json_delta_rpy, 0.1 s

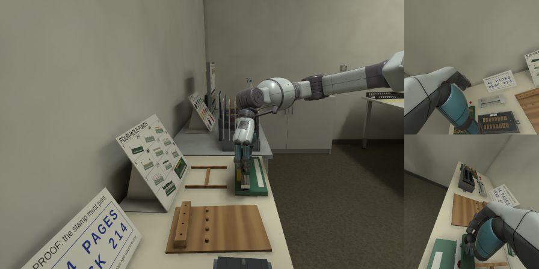R 654 -318 121, 0 -1 -100, 53 85 -1, 22, tips 20 35 153, 34 78 154, 9 77 155. L 724 148 590, 0 0 -100, -99 -12 0, 119, tips 22 14 152, 30 -130 154, 6 -130 154. Camera 868 541 479, -7 -96 -26, -100 8 -4

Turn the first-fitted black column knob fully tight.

{"right": {"position": {"x": 0.0, "y": -0.2, "z": 0.8}, "rotation": {"roll": 0.0, "pitch": -0.3, "yaw": -7.3}, "grip": 0.06, "index": {"index_x": -0.1, "index_y": 0.9, "index_z": 0.0}, "middle": {"middle_x": -0.9, "middle_y": 1.0, "middle_z": 0.1}}}
